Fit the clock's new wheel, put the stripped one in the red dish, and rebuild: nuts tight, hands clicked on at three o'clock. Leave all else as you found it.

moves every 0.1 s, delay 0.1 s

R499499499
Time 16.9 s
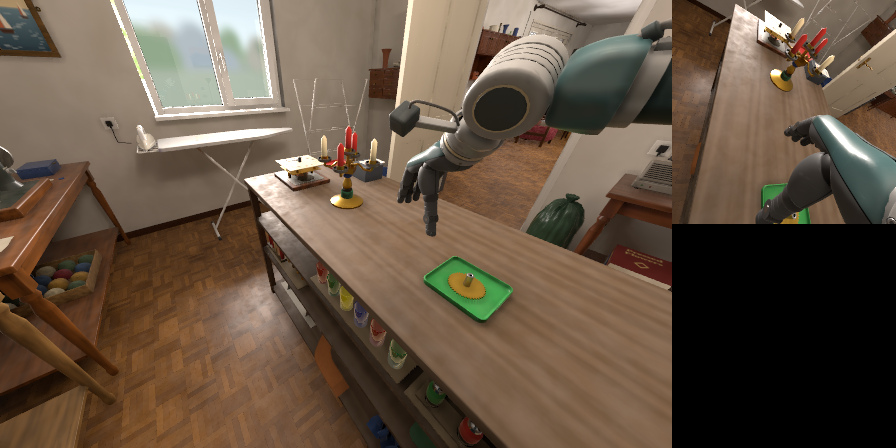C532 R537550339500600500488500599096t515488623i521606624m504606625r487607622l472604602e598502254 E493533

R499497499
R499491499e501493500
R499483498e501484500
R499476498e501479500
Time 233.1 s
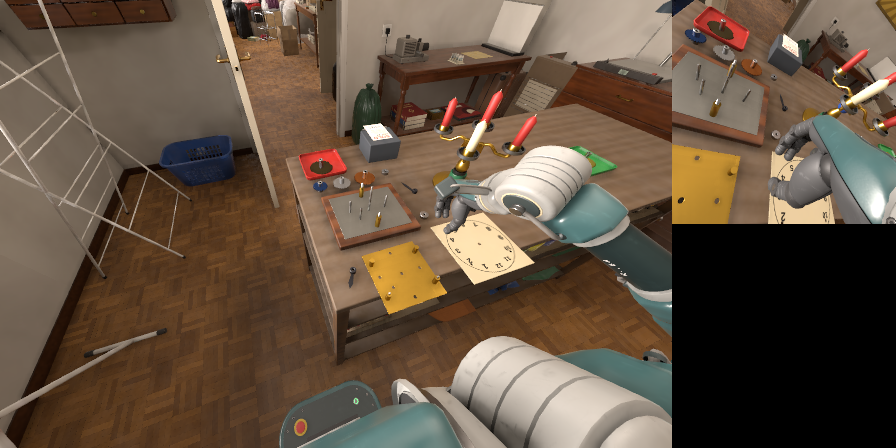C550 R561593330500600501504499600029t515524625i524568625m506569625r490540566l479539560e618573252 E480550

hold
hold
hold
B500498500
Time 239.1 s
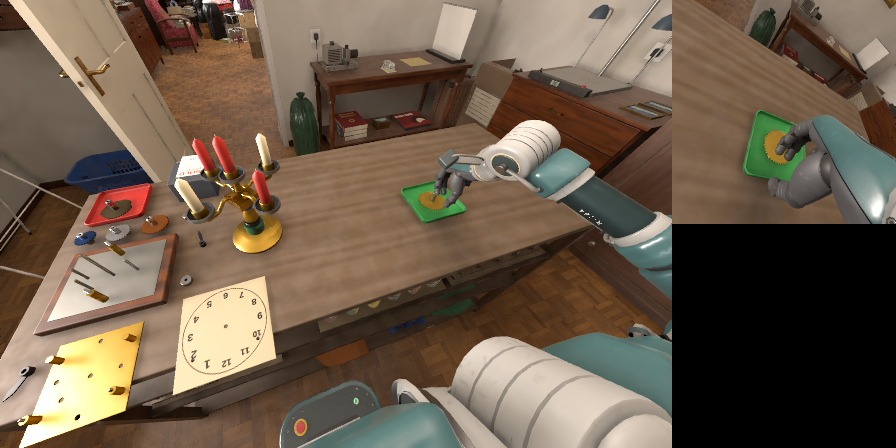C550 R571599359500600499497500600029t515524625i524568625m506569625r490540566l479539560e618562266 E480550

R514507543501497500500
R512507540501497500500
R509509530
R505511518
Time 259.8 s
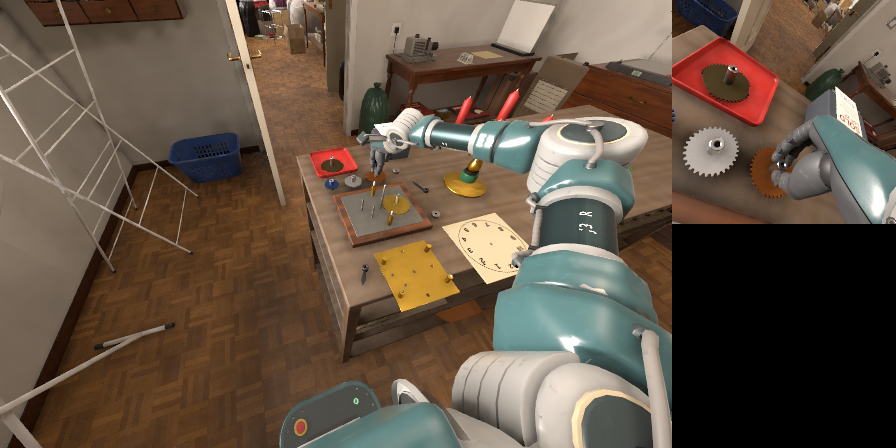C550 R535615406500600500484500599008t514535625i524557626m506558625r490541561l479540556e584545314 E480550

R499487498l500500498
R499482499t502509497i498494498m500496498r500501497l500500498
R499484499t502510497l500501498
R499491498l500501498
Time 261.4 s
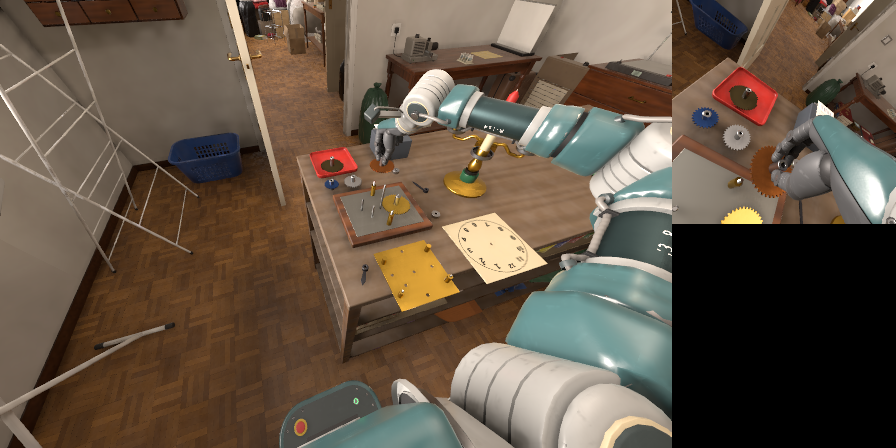C550 R534588381500600501477499597007t515535624i524556625m506558625r490542556l478542551e601540298 E480550

R497480455499497500500e516503480
R498490463499497500500e513504483
R499506477
R499512490
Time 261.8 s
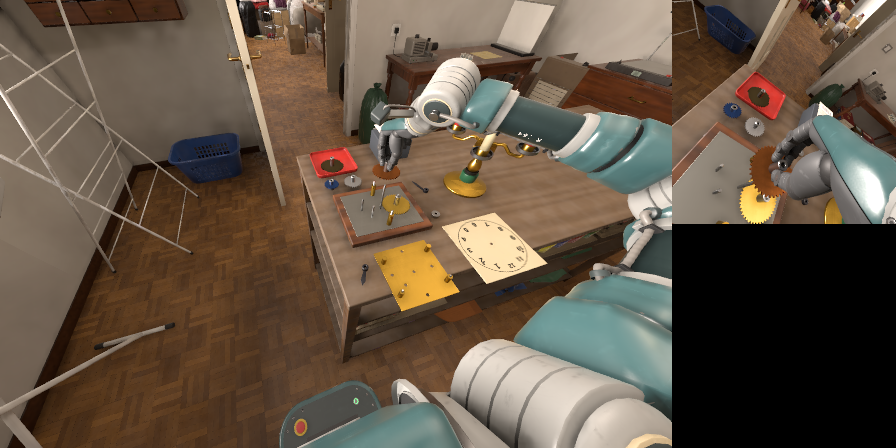C550 R533582367500600501473499596007t515535624i524556625m506558625r490542556l478542551e606541293 E480550

R498508497
Rt503510497
hold
hold
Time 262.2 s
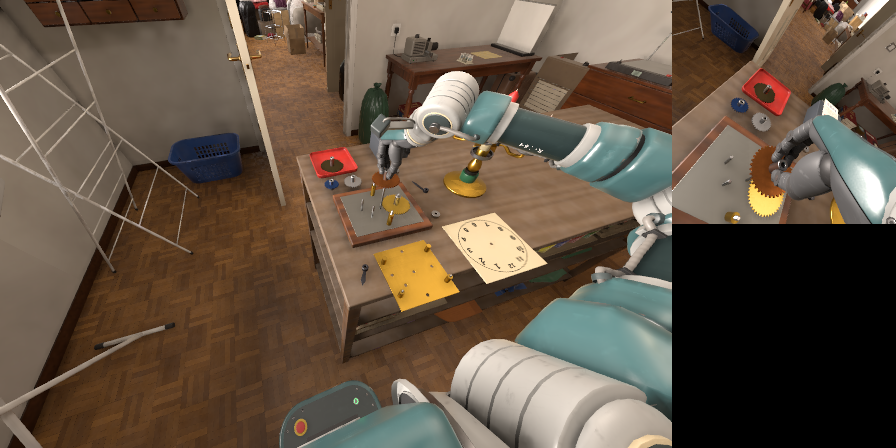C550 R532585364500600500473500596007t515535624i524556625m506558625r490542556l478542551e607542291 E480550

hold
R500500499
R501502499
hold
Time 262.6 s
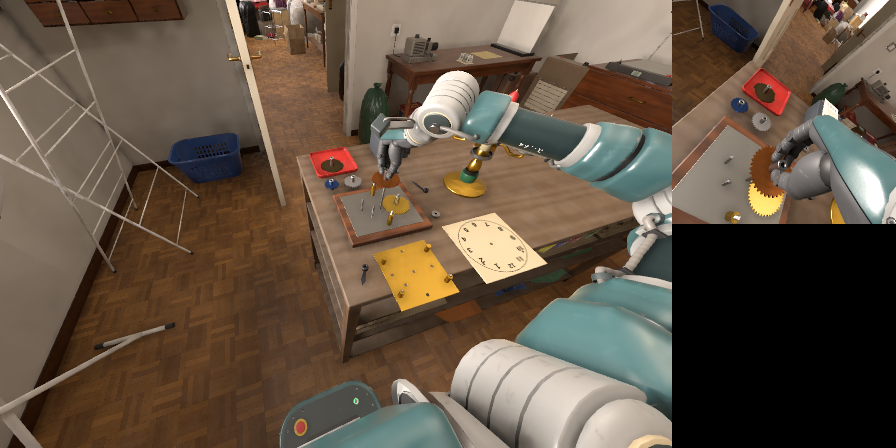C550 R533585364500600500473500596007t515535625i524556625m506558625r490542556l478542551e607542291 E480550

hold
R499501499
R499503499
R499504499
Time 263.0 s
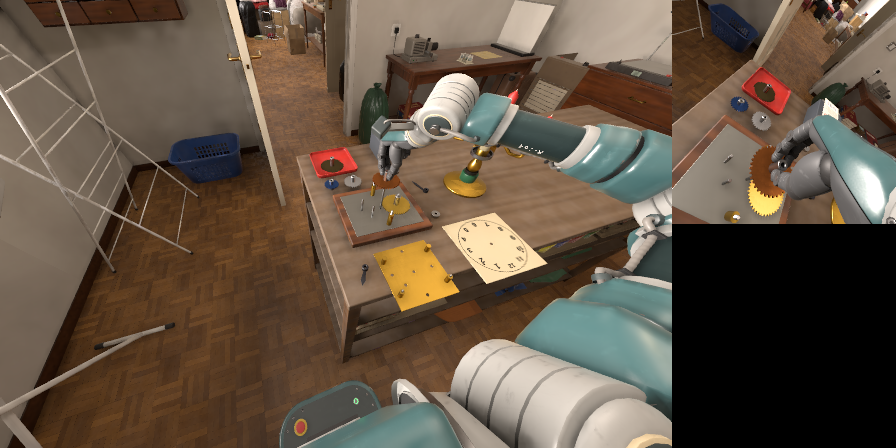C550 R533586364500600500473500596007t515535625i524556625m506558625r490542556l478542551e607543291 E480550

R499504498
R499504498
R499503498
hold
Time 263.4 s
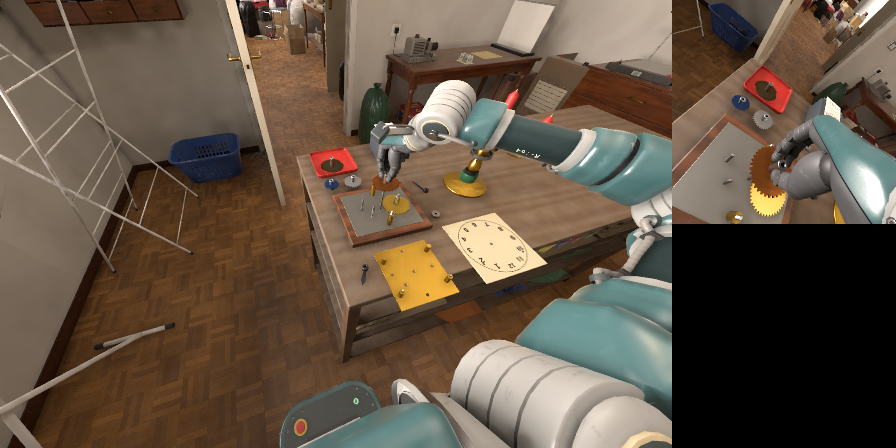C550 R533588364500600500473500596007t515535625i524556625m506558625r490542556l478542551e607543291 E480550

R500500499
hold
hold
R499501498
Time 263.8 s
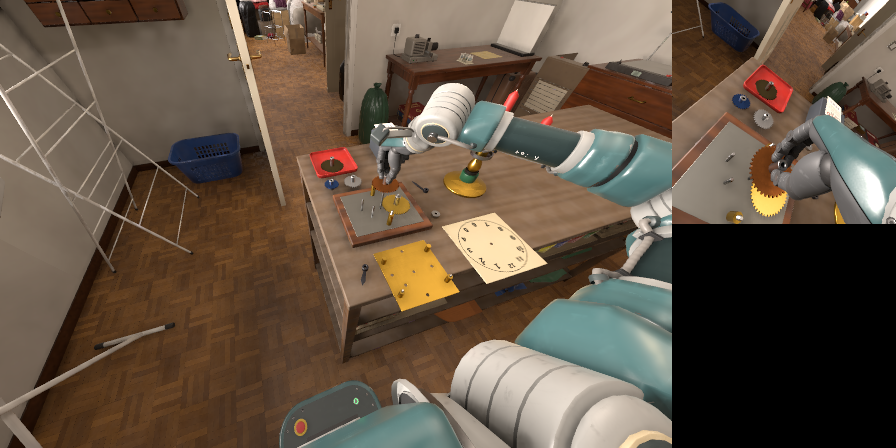C550 R533589364500600500473500596007t515535625i524556625m506558625r490542556l478542551e607543291 E480550

R499505498
R499510499
R499513499
R499516499
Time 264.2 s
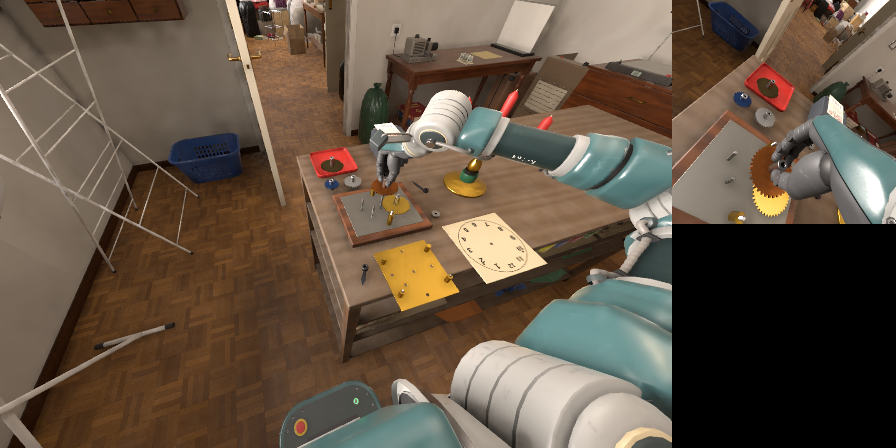C550 R533593364500600500473500596007t515535625i524556625m506558625r490542556l478542551e607544291 E480550

R500518499
R499520499
R499520499
R499519498
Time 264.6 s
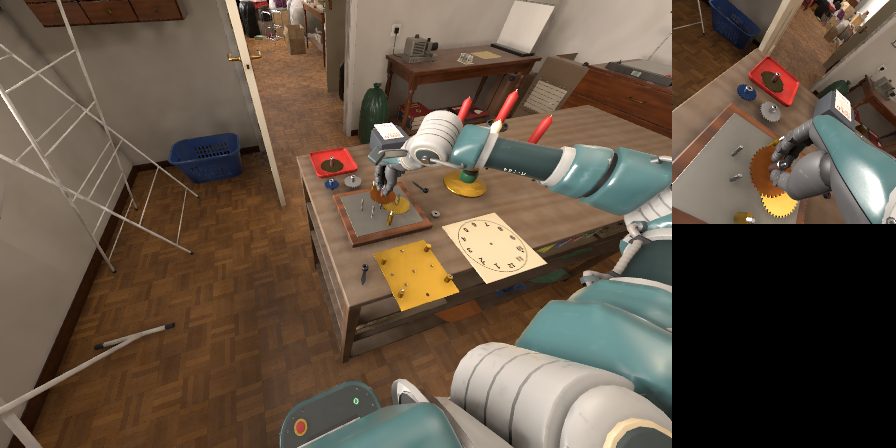C550 R533601364500600500473500596007t516534625i524556625m506557625r490542556l478542551e607546292 E480550

R499517498
R499514499
R499510499
R499507499
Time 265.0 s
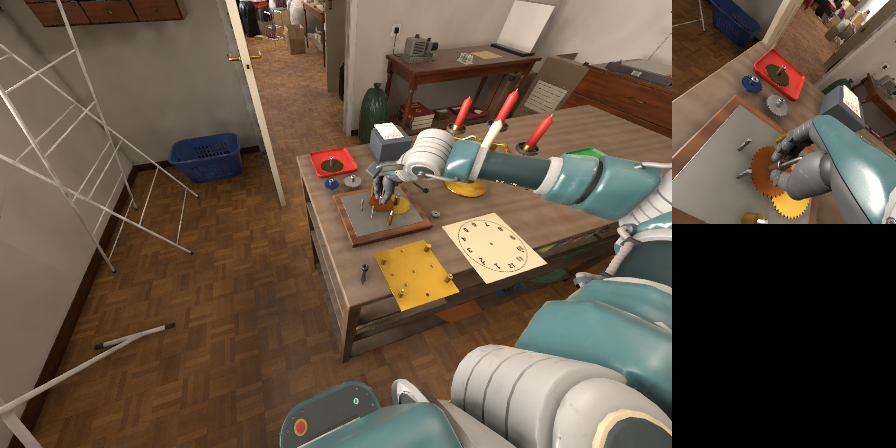C550 R533608364500600500473500596007t516534625i524556625m506557625r490542556l478542551e607547292 E480550

R499506499
R499504499
hold
hold
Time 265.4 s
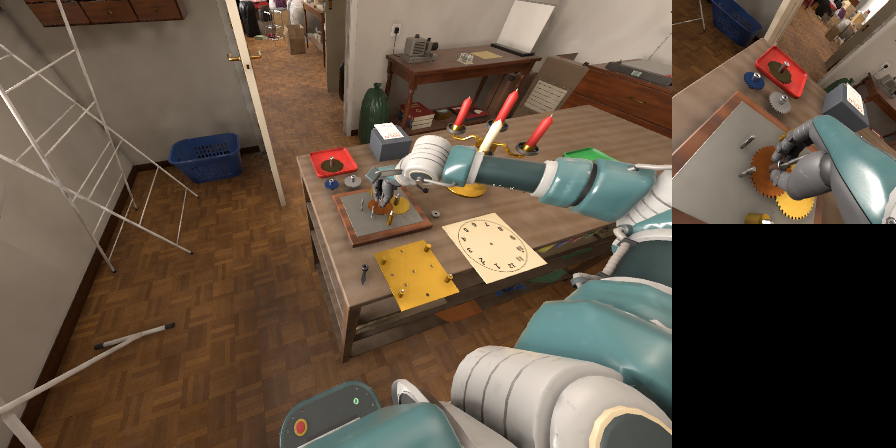C550 R533610364500600500473500596007t516534625i524556625m506557625r490542556l478542551e606547293 E480550

hold
Rt501506499i499496499m500499500
Rt501500500i500499500m500499500
Rt500499500i500501500m500501500
Rt500499500i500502500m500502500
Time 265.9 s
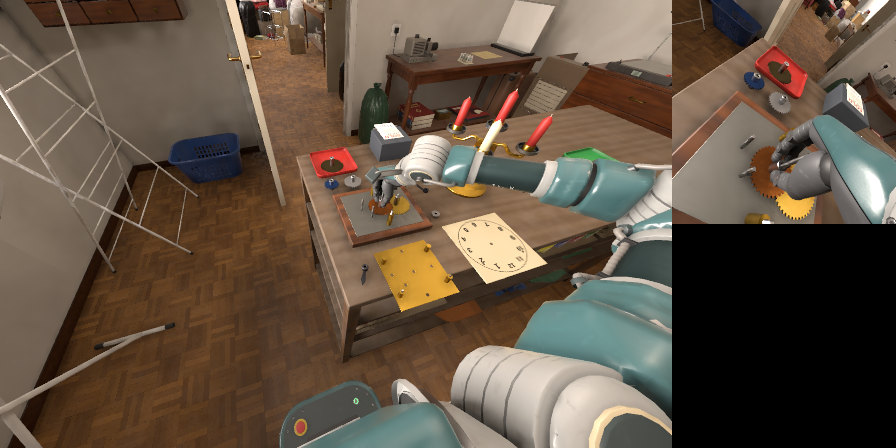C550 R533610364500600500473500596008t515533625i525556626m506557625r490542556l478542551e606547293 E480550

Rt500499500i500503500m500503500
R500500498t500498500i500503500m500503500
Rt500492499i500509500m500508500r500500503l501498502
Ri499510500m500508500r500499504l500499503
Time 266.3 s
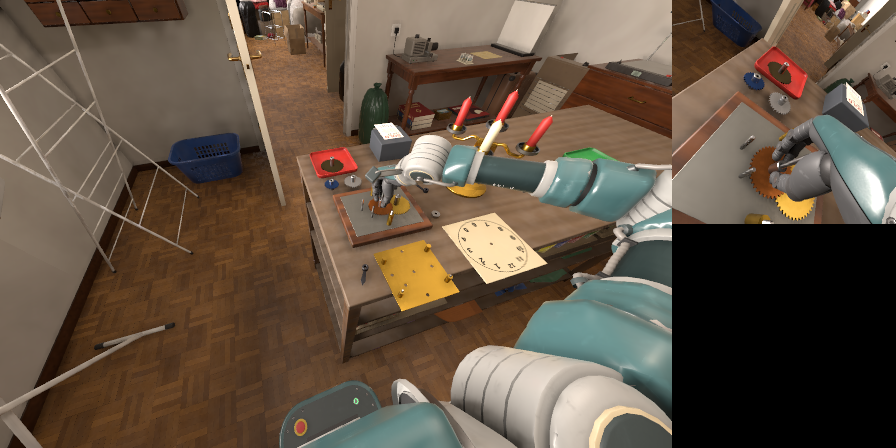C550 R533610364500600500473500596013t515531625i525559626m506560625r490542556l478542551e607547293 E480550

Rt500495499r500497504l501498505
Rm500503500r500499505l500499504
hold
Rr500500504l500500502
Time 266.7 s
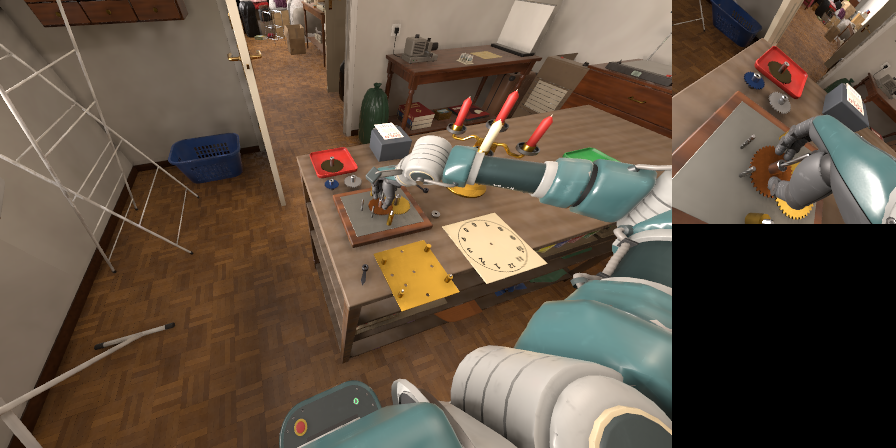C550 R533610364500600500473500596029t515525624i524569626m507568625r490540562l478540556e607548293 E480550

hold
Rl500500502
R499499499r500500501
hold
Rl501499501
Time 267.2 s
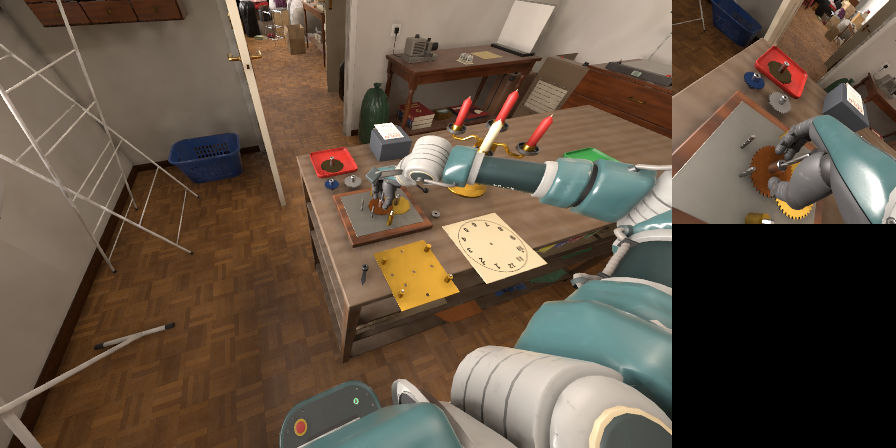C550 R533610364500600500473500596029t515524624i524569626m507569625r490540565l478540559e607548293 E480550

R500491499500502500500
R500477499500507500500
R499463499500512500500
R498456498500515500500e496487504
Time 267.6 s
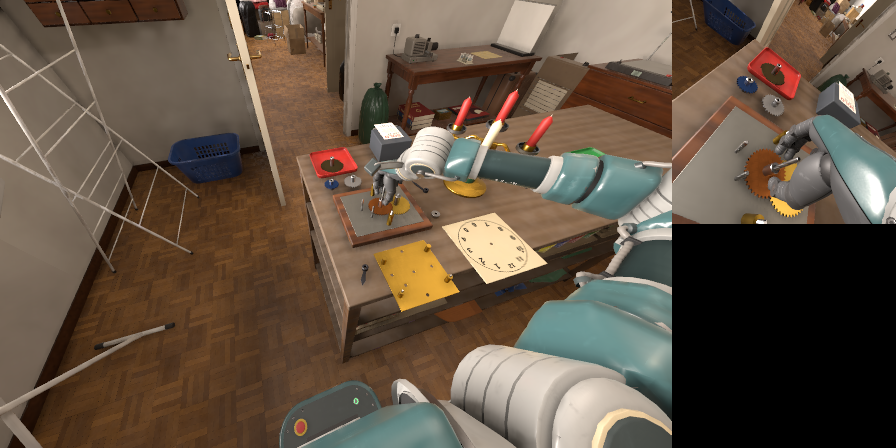C550 R533604364500600500479500598029t515524624i524569626m507569625r490540566l479539560e606547292 E480550

R495460506500516499500e489482512
R488472518500516499500e480479522
R482488530500517499500
R479503536500517500500
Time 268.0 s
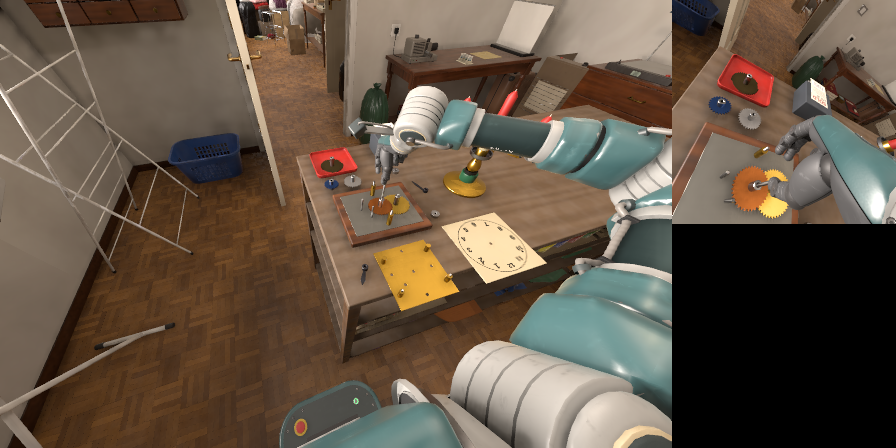C550 R529590372500600500506500600029t515524624i524569626m507569625r490540566l479539560e598538302 E480550

R478514538500516500500
R478518537501516500500
R478519536501516500500
R479520536501516500500
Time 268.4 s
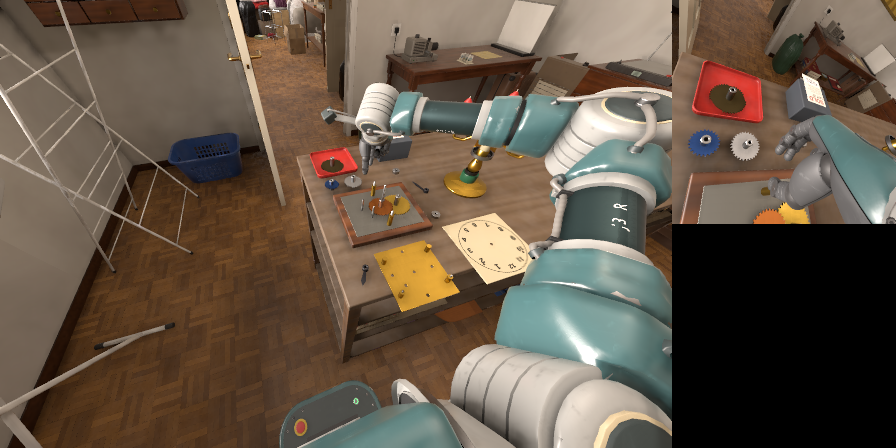C550 R520597388500600500530500596029t515524624i524569626m507569625r490540566l479539560e580536316 E480550

R483519530501513500500
R488518519501508500500e472505514
R494513509501504500500
R498505502
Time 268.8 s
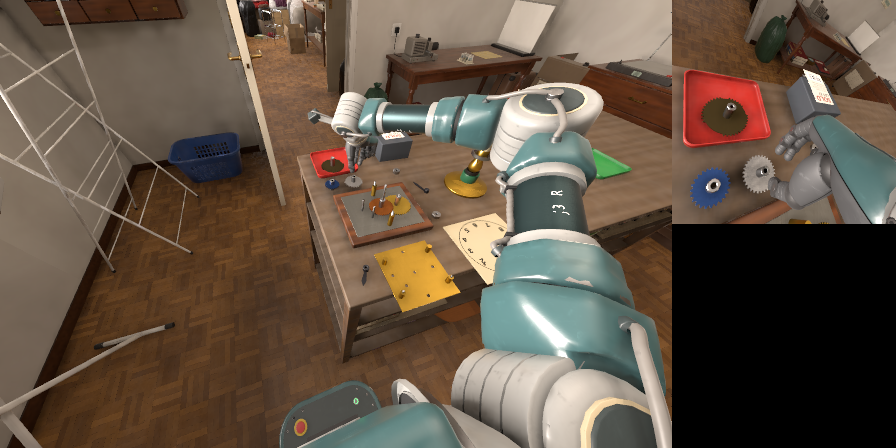C550 R515605397500600500542500591029t515524624i524569626m507569625r490540566l479539560e568538322 E480550

hold
hold
hold
R500508498
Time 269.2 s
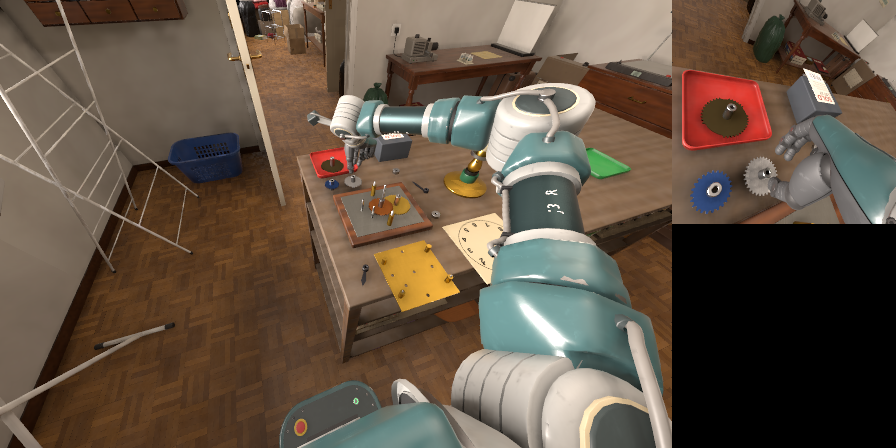C550 R515605398500600501543500590029t515524624i524569626m507569625r490540566l479539560e568538322 E480550

R500516498
R500519498
R499515498500501500500
R499514498
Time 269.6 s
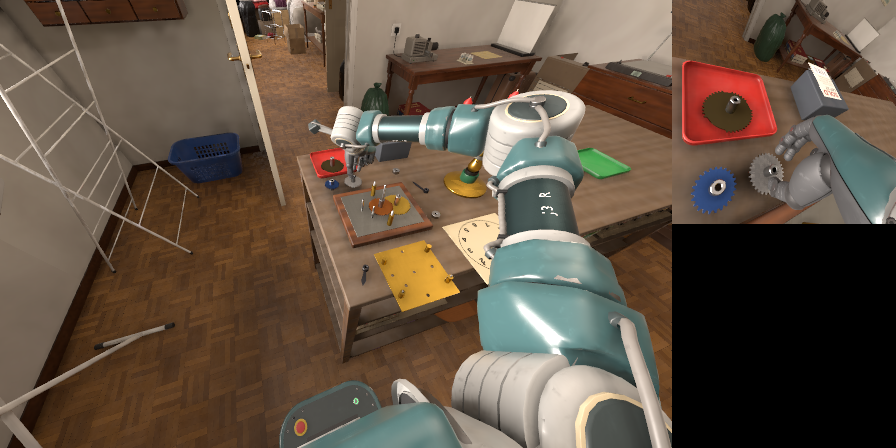C550 R515611397500600501543500590029t515524624i524569626m507569625r490540566l479539560e568540323 E480550

R499512499
R499508499
hold
hold
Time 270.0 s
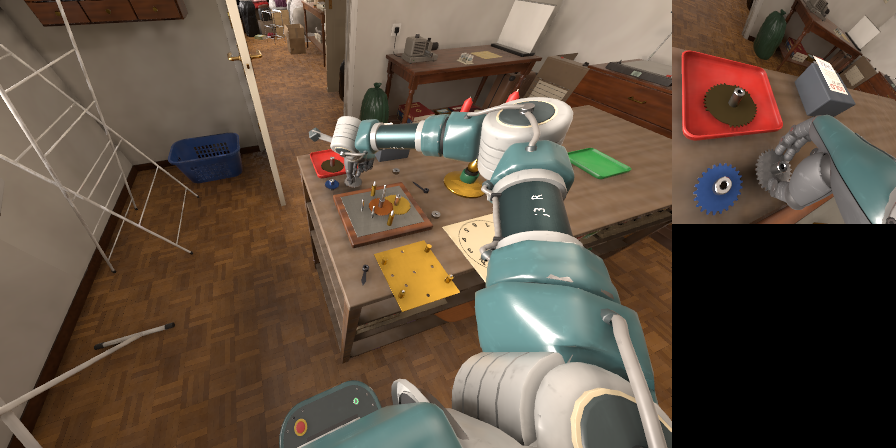C550 R515616397500600500543500590029t515524624i524569626m507569625r490540566l479539560e567543323 E480550

Rt500502501i500497500m500498501
Rt500504501i500494500m500496501
Rt500504500m500495500
Rt500506500i500494500m500494500
Rt500505500i500494500m500494500
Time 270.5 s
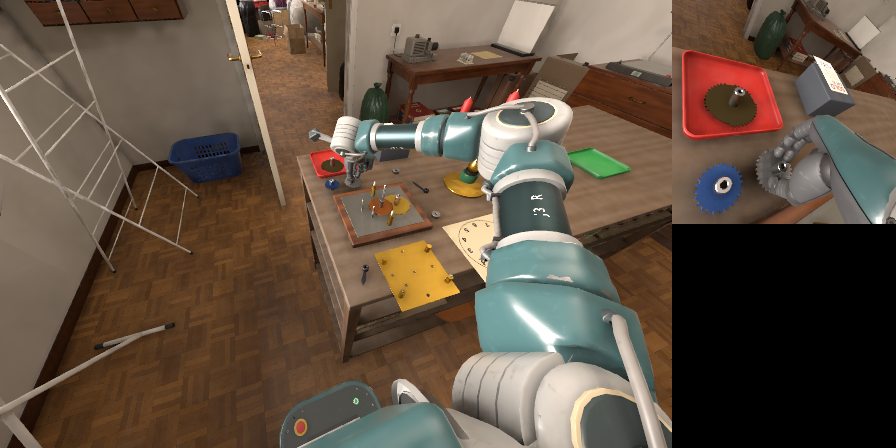C550 R515616397500600500543500590022t515528625i524564626m507565626r490540566l479539560e567543323 E480550

Rt500504500i500494500m500494500
Rt500505500i500494500m500494500
Rt500505500i500494500m500494500
Rt500500499i500493499m500499499
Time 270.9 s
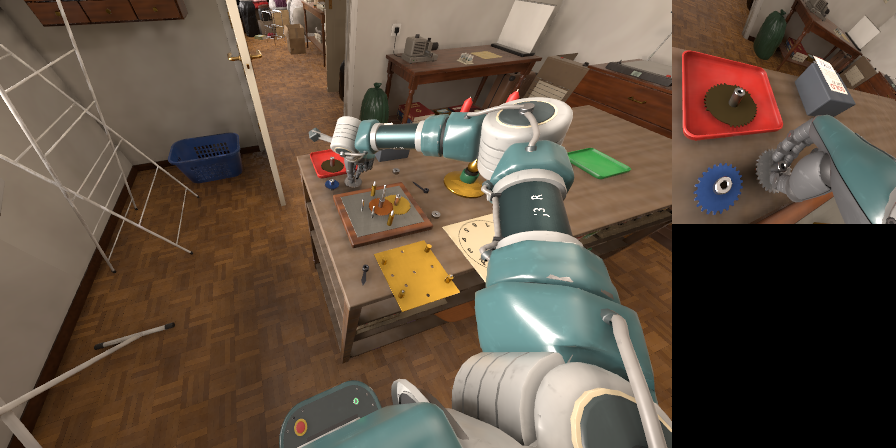C550 R515616397500600500543500590010t515532625i524557626m507558626r490540566l479539560e567543323 E480550

Rt500505498i499497499m500497498
Rt500510497i499497498m499496497r500500498l500501498
Rt501513497m499495498r500500497l501500497
Rt501510498m500496499l501500497
